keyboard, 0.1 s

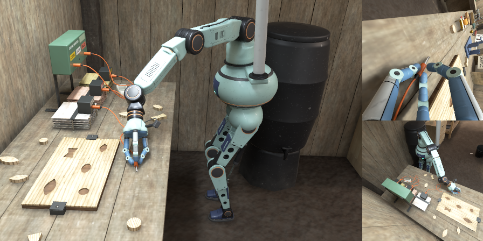R -137 687 995, 9 61 -79, -83 -39 -40, 15, tips 0 -13 149, 15 9 147, -12 9 151. Base. Camera 1529, 2 47 88, 100 -3 0

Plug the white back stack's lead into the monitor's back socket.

> a2 r17 w2 e2 x14
